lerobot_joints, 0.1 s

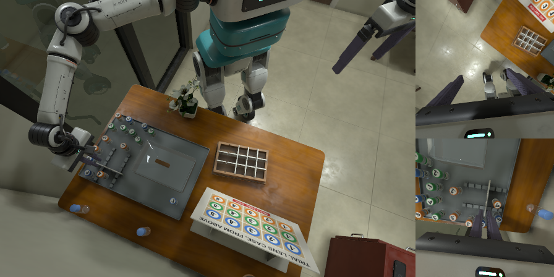R joints 66 90 -89 59 -78 71 -78, 297 -719 77, -1 0 -100, 71 -70 -1, 11. L joints 106 32 -74 97 -72 112 -109, 420 133 380, 0 0 -100, 0 -100 0, 128. Torso joints 364. Base. Camera 652 -419 852, -34 15 -93, 38 93 1
{"right_j1.pos": 66.4, "right_j2.pos": 89.8, "right_j3.pos": -88.9, "right_j4.pos": 59.4, "right_j5.pos": -78.1, "right_j6.pos": 71.1, "right_j7.pos": -78.1, "right_grip.pos": 9, "left_j1.pos": 106.2, "left_j2.pos": 31.7, "left_j3.pos": -73.9, "left_j4.pos": 97.1, "left_j5.pos": -72.1, "left_j6.pos": 111.9, "left_j7.pos": -109.0, "left_grip.pos": 100, "t1.pos": 364.4, "forward.pos": 0.0, "left.pos": 0.0, "turn_left.pos": 0.0}

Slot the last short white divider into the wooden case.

{"right_j1.pos": 65.6, "right_j2.pos": 89.0, "right_j3.pos": -89.4, "right_j4.pos": 58.2, "right_j5.pos": -77.3, "right_j6.pos": 70.1, "right_j7.pos": -78.7, "right_grip.pos": 9, "left_j1.pos": 106.1, "left_j2.pos": 31.7, "left_j3.pos": -74.0, "left_j4.pos": 97.1, "left_j5.pos": -72.1, "left_j6.pos": 111.9, "left_j7.pos": -109.0, "left_grip.pos": 100, "t1.pos": 364.3, "forward.pos": 0.1, "left.pos": -0.2, "turn_left.pos": 0.0}
